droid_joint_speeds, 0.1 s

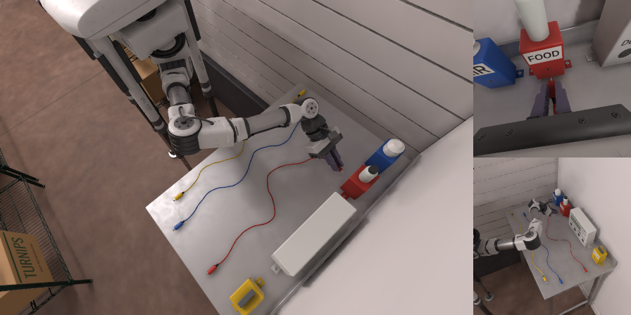R joints 34 104 -98 106 -131 69 86, 879 145 53, 77 -4 -63, -3 -100 2, 13. Torso joints 580. Base. Camera 920 -255 803, -37 23 -90, 69 72 -10

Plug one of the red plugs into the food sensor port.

[-0.15, -0.01, -0.10, -0.24, 0.01, -0.05, 0.02, 1.00, 0.012, 0.000, 0.000, 0.00]
